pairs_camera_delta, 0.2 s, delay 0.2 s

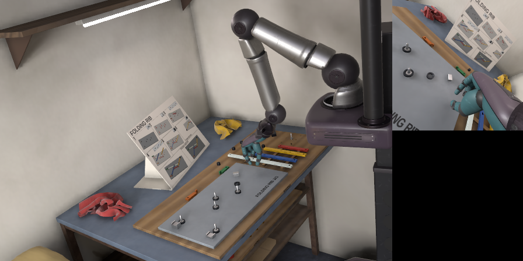R 228 126 1736, 18 91 38, -83 -6 55, 7, tips 15 31 125, 15 62 126, 7 44 74, -10 41 65, -22 39 59. Base. Camera 1661, -18 -91 -38

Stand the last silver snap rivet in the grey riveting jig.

position x=+68 y=-50 z=+86 rotation rx=+3.3 ry=+16.3 rz=+6.7 grip=+1 thumb thumb_x=+0 thumb_y=-1 thumb_z=+0 index index_x=+0 index_y=+1 index_z=+0 middle middle_x=+0 middle_y=+0 middle_z=+0 ring ring_x=+0 ring_y=+0 ring_z=+0 little little_x=+0 little_y=+0 little_z=-1 | base forward=+0 left=+0 turn_left=+0.0
